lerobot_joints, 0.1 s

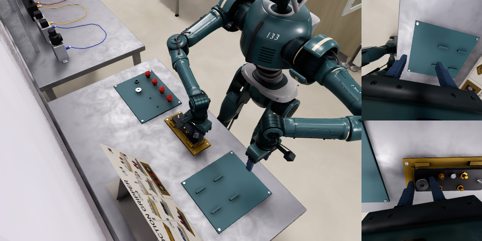R joints 77 2 -92 75 -102 84 -117, 454 58 62, 0 -1 -100, 19 -98 1, 36. L joints 107 72 -110 115 -87 85 -49, 397 333 167, 0 0 -100, 100 -2 0, 69. Torso joints 451. Base. Camera 911 584 1035, -36 -51 -78, -82 58 0
{"right_j1.pos": 76.8, "right_j2.pos": 2.2, "right_j3.pos": -92.2, "right_j4.pos": 75.1, "right_j5.pos": -102.1, "right_j6.pos": 84.5, "right_j7.pos": -117.3, "right_grip.pos": 33, "left_j1.pos": 106.9, "left_j2.pos": 71.6, "left_j3.pos": -110.0, "left_j4.pos": 114.6, "left_j5.pos": -86.7, "left_j6.pos": 84.6, "left_j7.pos": -49.1, "left_grip.pos": 62, "t1.pos": 451.4, "forward.pos": 0.0, "left.pos": 0.0, "turn_left.pos": 0.0}

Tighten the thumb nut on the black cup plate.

{"right_j1.pos": 78.0, "right_j2.pos": 2.2, "right_j3.pos": -93.8, "right_j4.pos": 75.1, "right_j5.pos": -100.4, "right_j6.pos": 83.2, "right_j7.pos": -145.2, "right_grip.pos": 33, "left_j1.pos": 106.9, "left_j2.pos": 71.6, "left_j3.pos": -110.0, "left_j4.pos": 114.6, "left_j5.pos": -86.7, "left_j6.pos": 84.5, "left_j7.pos": -49.1, "left_grip.pos": 62, "t1.pos": 451.4, "forward.pos": -0.1, "left.pos": 0.0, "turn_left.pos": 0.0}
